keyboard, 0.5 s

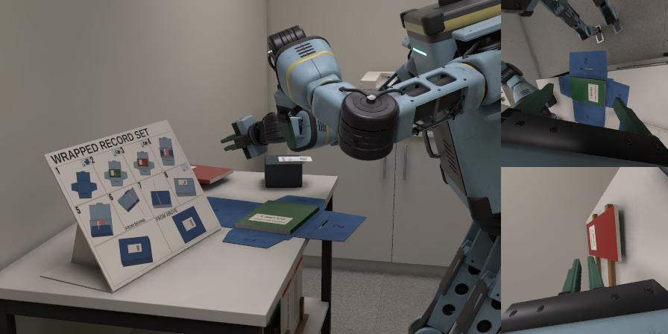R -74 422 1964, -68 33 65, 39 92 -7, 13. L 121 288 1512, 22 88 42, -60 46 -66, 110. Base. Camera 564, 0 24 97, 100 1 0

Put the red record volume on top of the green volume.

R> a6 f31 w34 i4 e20 j3 z76
